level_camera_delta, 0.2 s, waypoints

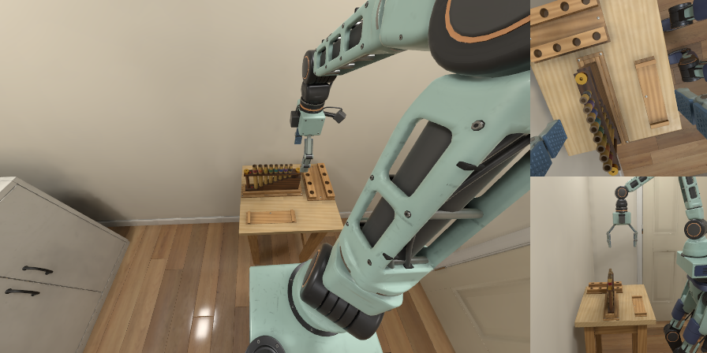R 124 439 444, 0 100 0, 3 0 -100, 125. Base. Camera 760, 0 78 62, 100 0 0

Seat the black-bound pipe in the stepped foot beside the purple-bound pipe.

done
